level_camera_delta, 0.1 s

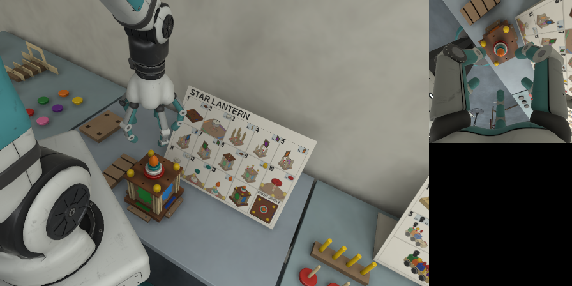R -91 455 493, 0 100 0, 93 0 -38, 89, tips 0 -53 147, 50 -16 146, 31 43 146, -31 42 147, -50 -16 146. Base. Camera 755, 9 70 71, 99 -13 0

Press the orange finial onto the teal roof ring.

done
